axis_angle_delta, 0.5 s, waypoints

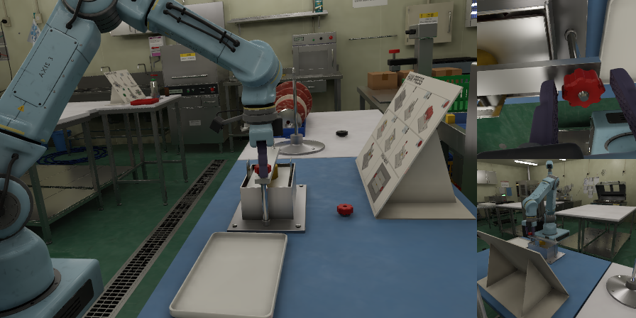R 282 -450 134, 0 0 -100, -99 -12 0, 45. Camera -492 -551 364, 95 19 -27, 17 -98 -8

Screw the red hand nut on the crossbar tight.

position: -1.2 1.8 0.0; rotation: -0.01 0.00 1.00 60.8
